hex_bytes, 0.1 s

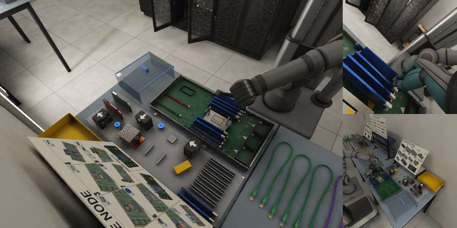R 248 632 477, 0 100 0, 63 0 77, 0, tips 12 34 104, 18 40 105, 3 41 104. Base. Camera 684, -4 81 58, 100 5 0

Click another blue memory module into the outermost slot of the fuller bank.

800817820800800800FFF800800800800800800800800800800800800
